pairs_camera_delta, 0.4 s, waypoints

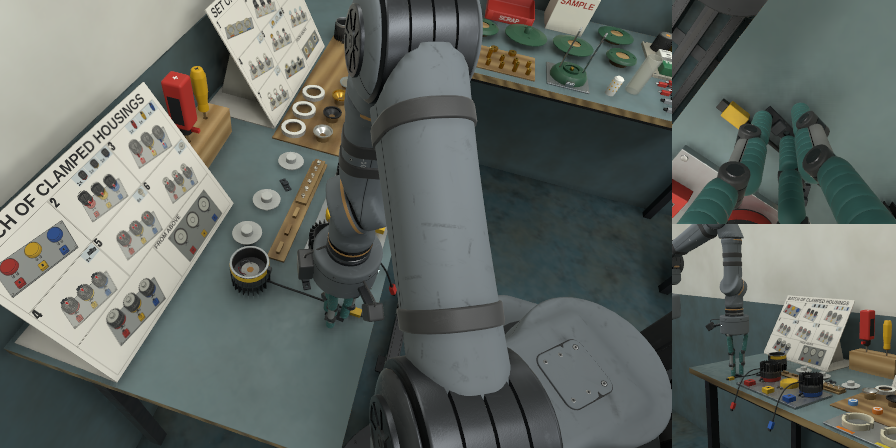R -2 157 774, -10 62 78, -37 70 -61, 21. Base. Camera 1521, 10 -62 -78

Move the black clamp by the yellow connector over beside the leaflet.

position x=-1 y=+2 z=+2 rotation rx=+0.3 ry=+0.1 rz=-0.2 grip=-13 | base forward=+0 left=+0 turn_left=+0.0
